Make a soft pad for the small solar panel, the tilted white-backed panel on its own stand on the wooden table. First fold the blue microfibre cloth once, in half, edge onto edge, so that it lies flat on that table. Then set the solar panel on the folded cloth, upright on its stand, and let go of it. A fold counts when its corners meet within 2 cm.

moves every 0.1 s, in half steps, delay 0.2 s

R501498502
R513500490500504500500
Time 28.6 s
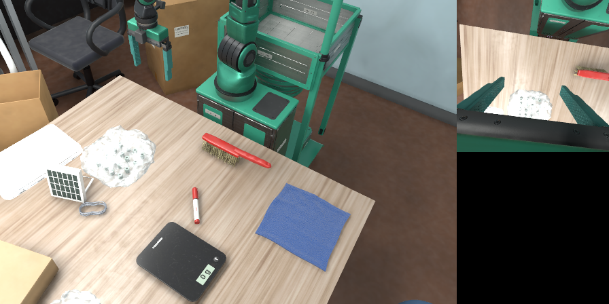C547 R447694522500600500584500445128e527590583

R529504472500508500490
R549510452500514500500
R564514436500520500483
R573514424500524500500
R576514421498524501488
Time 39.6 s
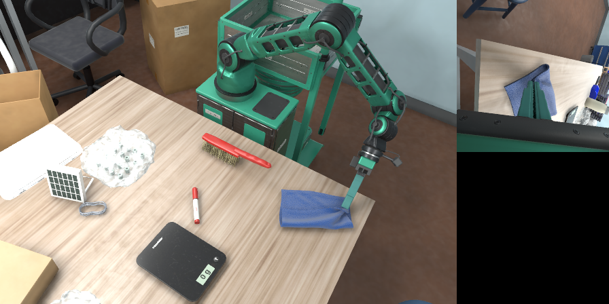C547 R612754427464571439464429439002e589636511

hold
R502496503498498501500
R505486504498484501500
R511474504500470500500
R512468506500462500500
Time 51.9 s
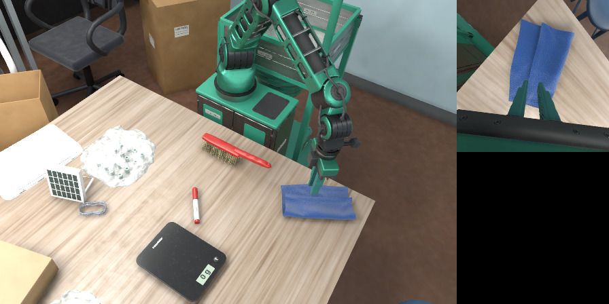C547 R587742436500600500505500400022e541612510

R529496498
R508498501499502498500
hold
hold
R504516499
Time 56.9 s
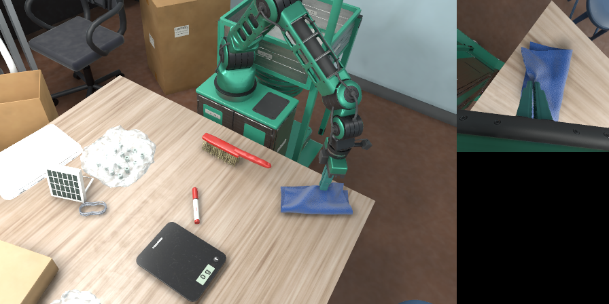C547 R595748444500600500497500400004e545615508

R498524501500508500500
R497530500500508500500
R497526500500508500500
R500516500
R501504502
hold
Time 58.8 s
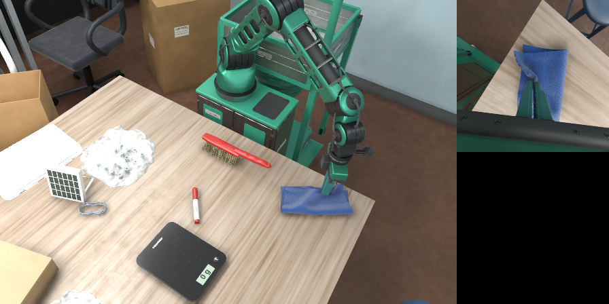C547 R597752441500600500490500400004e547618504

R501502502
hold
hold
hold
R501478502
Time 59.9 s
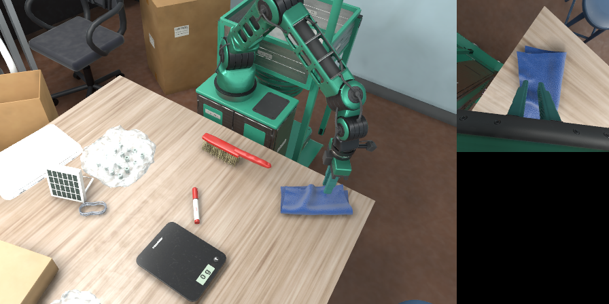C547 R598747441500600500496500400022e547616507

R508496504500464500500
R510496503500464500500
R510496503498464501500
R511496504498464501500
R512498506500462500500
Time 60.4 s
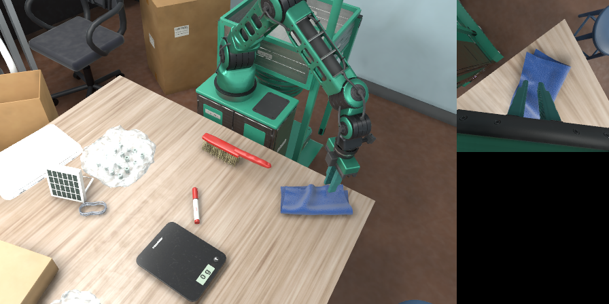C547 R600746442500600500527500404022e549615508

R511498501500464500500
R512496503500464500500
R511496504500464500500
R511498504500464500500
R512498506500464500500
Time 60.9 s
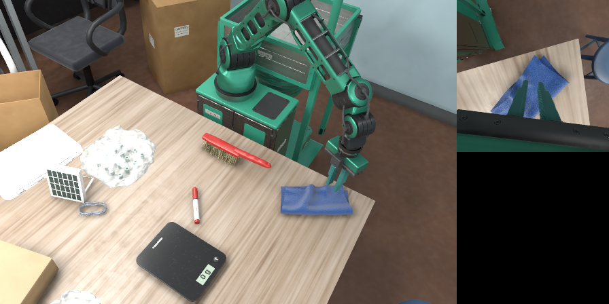C547 R603745442500600500557500418022e552615510

R511496504500464500500
R510496503500464500500
R512498503500464500500
R512498503500464500500
R510498503500464500500
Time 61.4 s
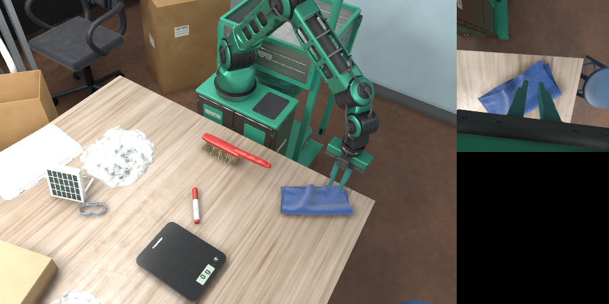C547 R605745443500600500581500442022e554615511

R511496504500464500500
R514496505500464500500
R512498503498466501500
R511498504498464501500
R511496504500464500500
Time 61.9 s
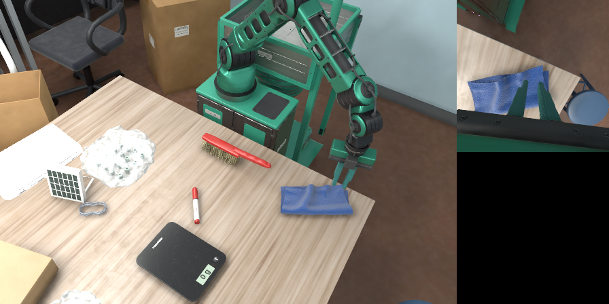C547 R608744444500600500596500472022e557615513

R510496503500466500500
R508498504500478500500
hold
hold
hold
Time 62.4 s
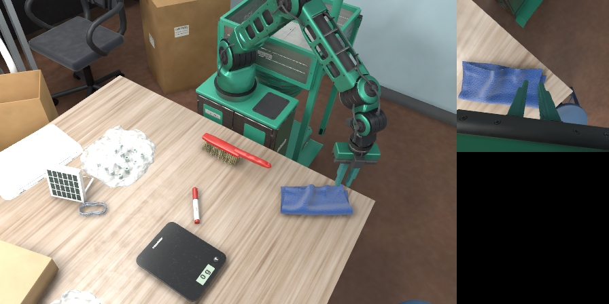C547 R611744444500600500600500501022e560615514

R501514502500502500500
R501532502500504500500
R502544499500506500500
R503544500500506500500e511530469
R503540500500506500500
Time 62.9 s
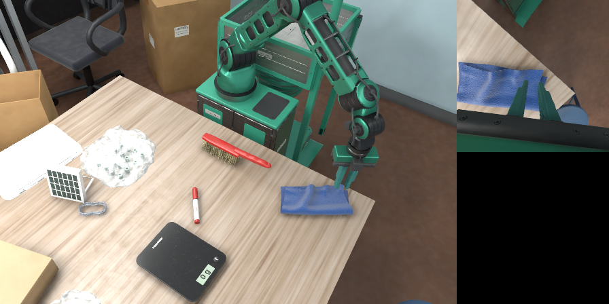C547 R610748444500600500600500499022e560616512

R504532502
R500518500
hold
hold
hold
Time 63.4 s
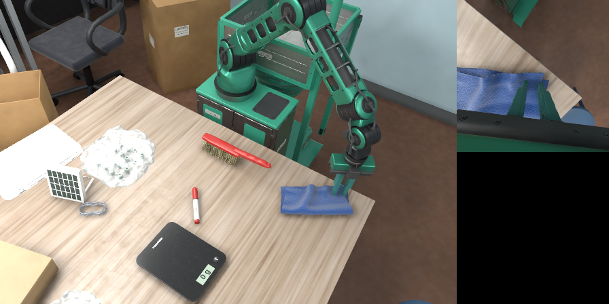C547 R611757444500600500600500496022e563620509

hold
hold
R501500502
hold
R501502502
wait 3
R501500502501500502490
R503500500501500502490
R504500502500500500490
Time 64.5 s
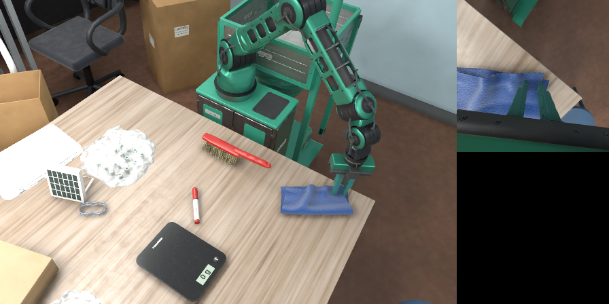C547 R611757444500600500600500496022e563620509

R504500502
R504500502500500500490
R506500501500500500494
R506500501498500501494
hold
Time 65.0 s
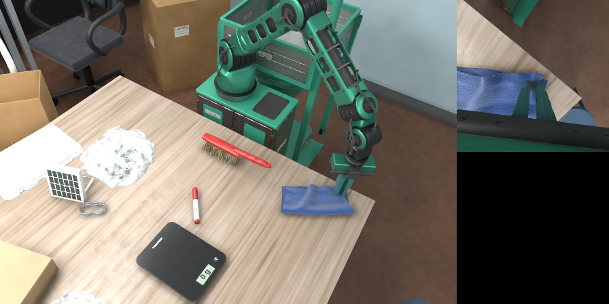C547 R611757444500600501600500496012e564621509

R504500502500500500500
R501500502
R501500502
hold
hold
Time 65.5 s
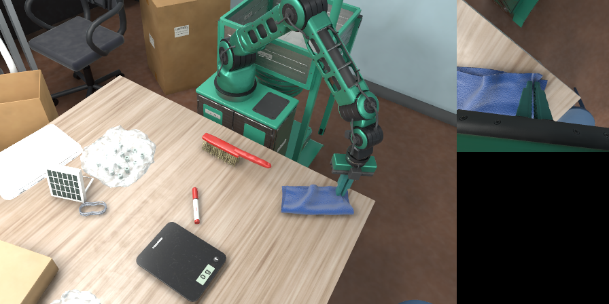C547 R612757444500600500600500496005e564621509

hold
R502484499500502500500
R501468494500504500500
R501462484500506500500
R502470476500506500500
R503488478500506500500
R502510486
R503522500500504500500
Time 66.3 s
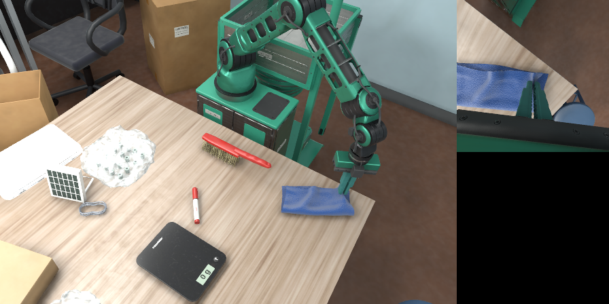C547 R612750441500600500600500492005e563620509

R502524509
R502514509
R501504504498502501500
hold
hold
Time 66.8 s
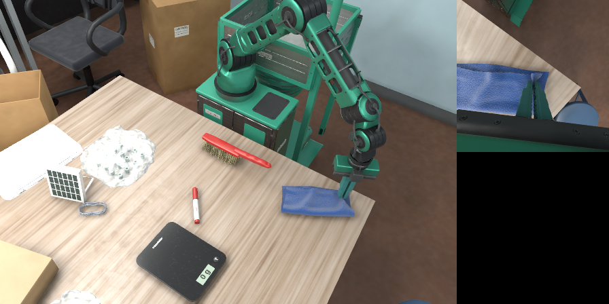C547 R612755440500600501599500489005e564622507

hold
R501498502500500500517
R501496502
hold
hold
hold
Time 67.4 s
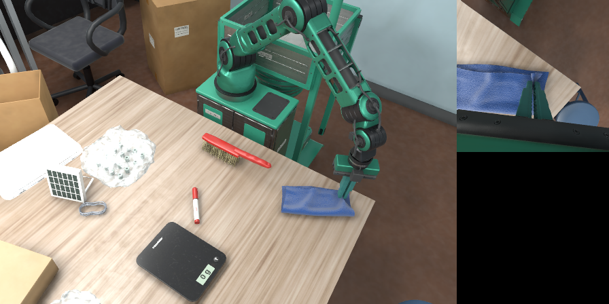C547 R612754440499600500599501489010e564622507

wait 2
R501478502
R496458501
R475448504
R451456505500502500500
R428474508
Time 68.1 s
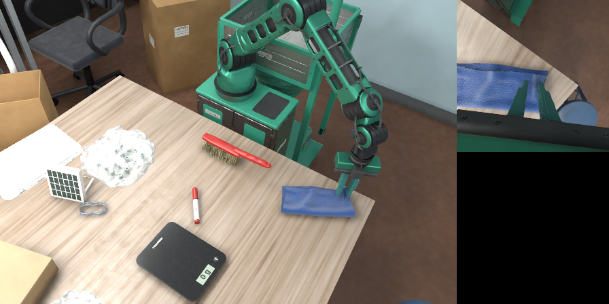C547 R612750440499600500599501489022e563620509

R411492508502504499500
R401500509
R398502508500504500500
R405502508500504500500
R412502507500504500500
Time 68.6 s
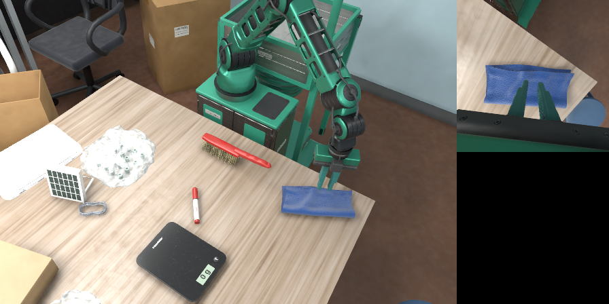C547 R592745441500600500599500486022e551612514

R429502507500504500500
R449500506
R475500504
hold
R501498502
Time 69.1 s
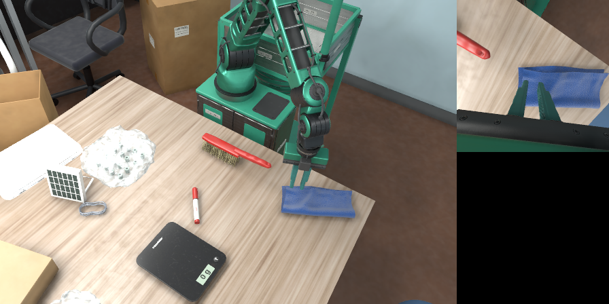C547 R571746442501600500599499483022e542608517

hold
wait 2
R499522496
R497544492501498502500
R498554494
R502544499
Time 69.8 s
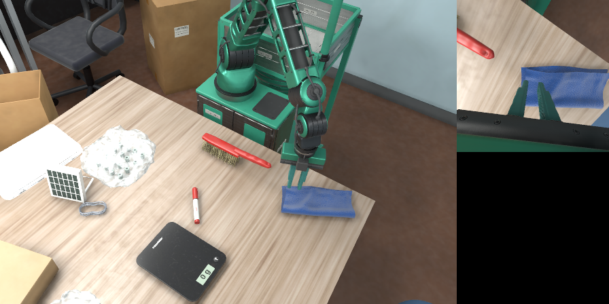C547 R570747441501600500599499483022e542608516

R500526500
hold
hold
R501500502
hold
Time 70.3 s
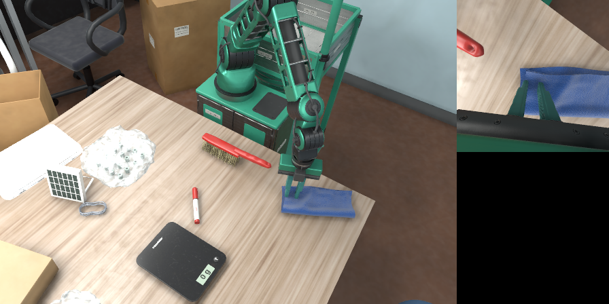C547 R569756440500600501599500484022e544613510

R501500502498500501500
R501498502497500500500
R501500502
hold
hold
hold
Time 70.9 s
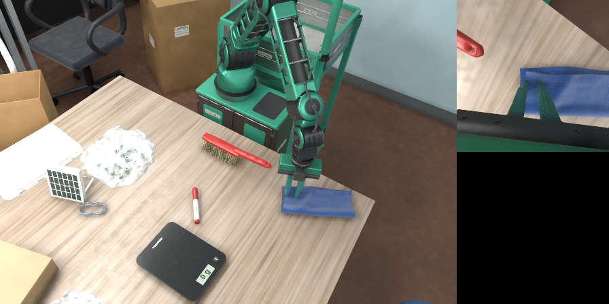C547 R569757440500600499599500484022e543612511

R501500502500500500490
R498500501500500500490
R497500502500500500490
R497500502500500500490
R500500503500500500494
R500500503500500500495
R500498503
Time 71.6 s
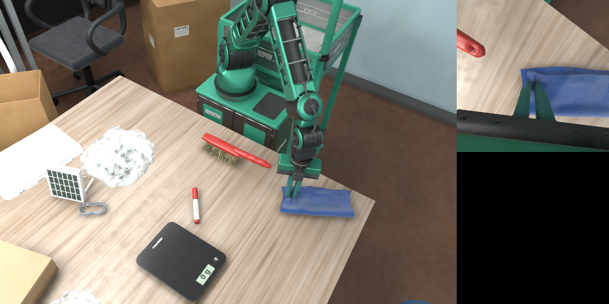C547 R569757440500600500599500484004e543612511

R498498501
R498500501
hold
hold
R500488503
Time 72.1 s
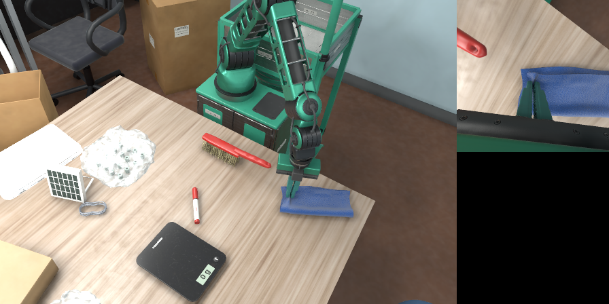C547 R568757440501600500599499484004e543612511

R497480502
R497484502
hold
R501496502
hold
hold
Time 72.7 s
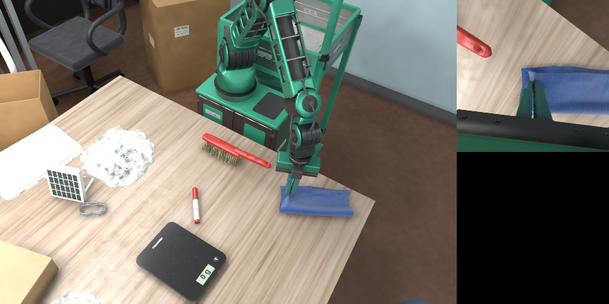C547 R568754440500600500599499484004e542611512

hold
R501498502498500501518
R501496502
hold
hold
hold
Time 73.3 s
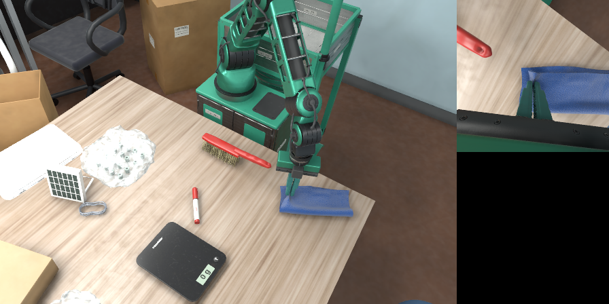C547 R568754440500600499599500484004e542611513

hold
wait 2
R501474502
R500446503500502500500
R490420503500508500500
R476408501500512500500
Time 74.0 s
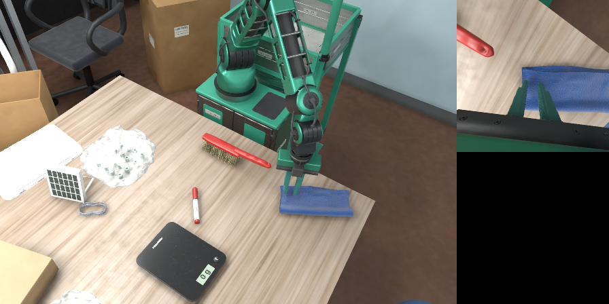C547 R568750440500600499599500484022e542610514

R461400502499518498500
R454402503498524497507
R447408503496526498500
R437414503497526500500
R424426503499528498500
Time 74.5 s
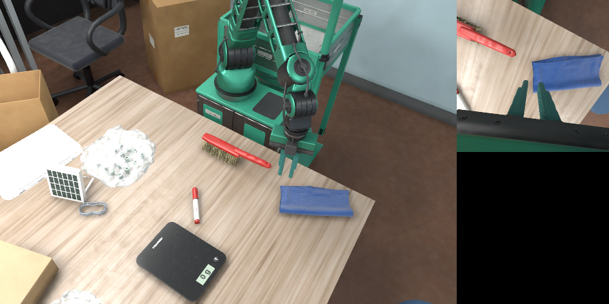C547 R559726440502600497595498468022e535601527

R410440504499528498508
R400462504496528498500
R395478505496528498500
R392490505499526498500
R394496503499524498505
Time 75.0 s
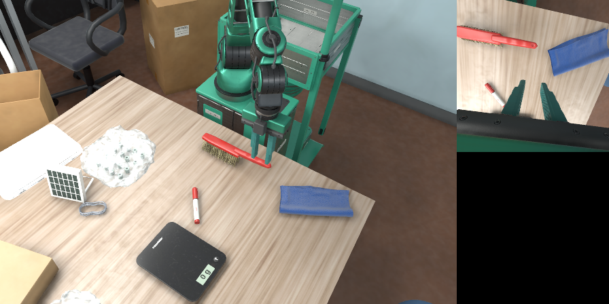C547 R535711440502600494584495445035e527596540

R392498505497526500500
R395498505496524498500
R392498505496524498500
R392498505497524500505
R391496506497526500500
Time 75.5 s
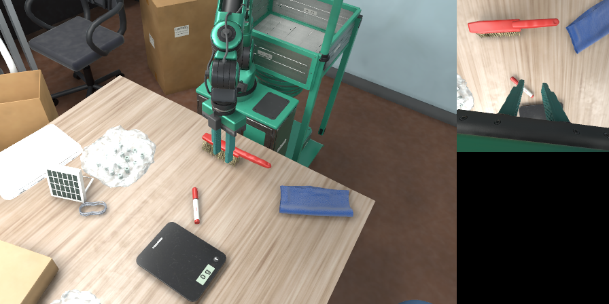C547 R507710441503600491569491428040e520595542

R390498504496526498500
R391498506496526498500
R392498505497526500506
R394496503497524500500
R391498506496524498500
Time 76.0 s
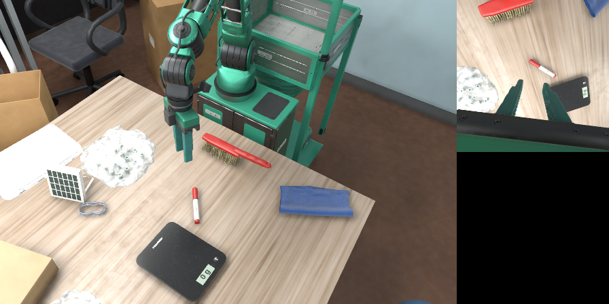C547 R478710441502599488550488414051e512596540

R390498504496526498500
R392498505497526500505e445532449
R391500506497526500500e440536448
R395498505496524498500e435538454
R392496505496524498500
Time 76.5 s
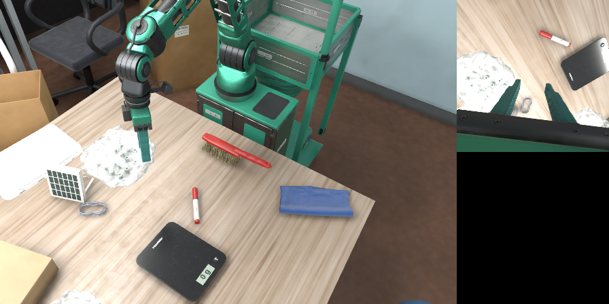C547 R448710441500599485528486405056e502599535

R392498505496524498508
R391498506497526500500
R391500506497526500500
R392504505494526499500
R394510506494524499500
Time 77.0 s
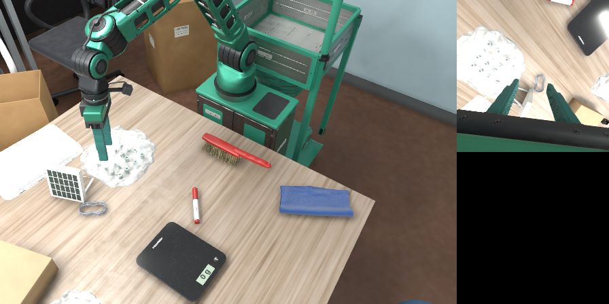C547 R419710441499599483506483402064e487606530

R397516504497524500500
R402522504497524500500
R424522503497520500500
R445518504497514500500
R476510501
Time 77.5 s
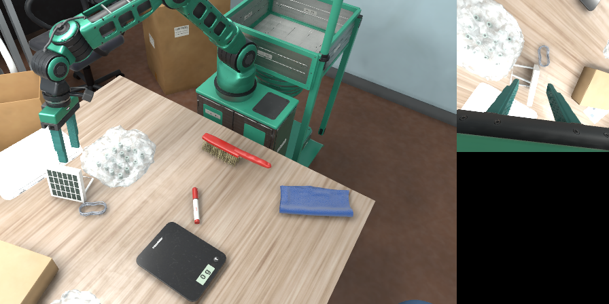C547 R392714441496598481484481403064e469617526

R491500505498502501500
R501496502
hold
hold
hold
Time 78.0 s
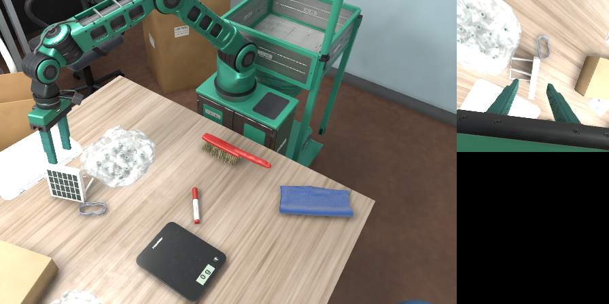C547 R387716441496598480479480404064e464621525

hold
R502496503
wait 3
R500522497
R498548491
R497570487
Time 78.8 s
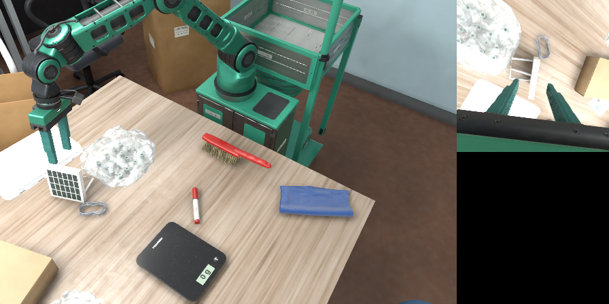C547 R387716441496598480479480404064e464621525

R496568485498500501500
R496564485
R499550488
R501530494
hold
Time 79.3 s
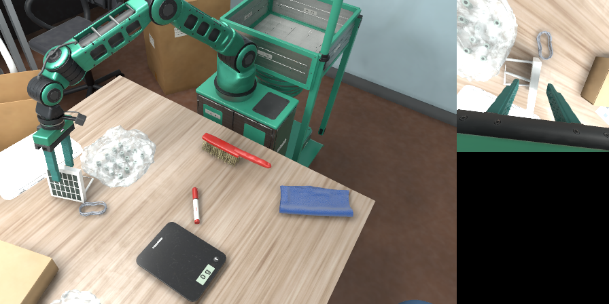C547 R385734437496598480479479404064e461627520

hold
R501496502498500501460
R501496502498500501460
R502496503500500500460
R502498503500500500460
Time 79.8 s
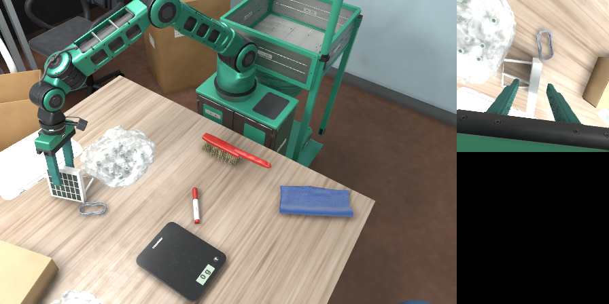C547 R385736436495598479480479404059e460628519

R501498502500500500476
hold
hold
hold
hold
